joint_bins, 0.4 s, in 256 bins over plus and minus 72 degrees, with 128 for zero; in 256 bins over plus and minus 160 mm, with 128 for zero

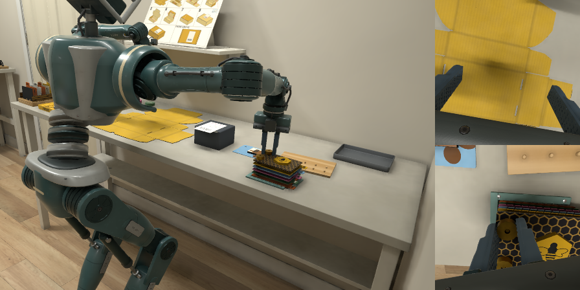R joints 36 100 -45 113 95 -79 -4, 326 -477 871, 0 0 -100, 33 -94 0, 23. L joints 109 45 -87 128 -92 92 -96, 400 139 1006, 38 1 -92, 3 -100 0, 110. Torso joints 317. Base. Camera -566 -916 1251, 76 55 -35, 60 -80 5

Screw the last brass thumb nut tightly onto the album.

126 128 130 128 128 128 219 40 128 128 128 128 128 128 128 255 128 128 128 128
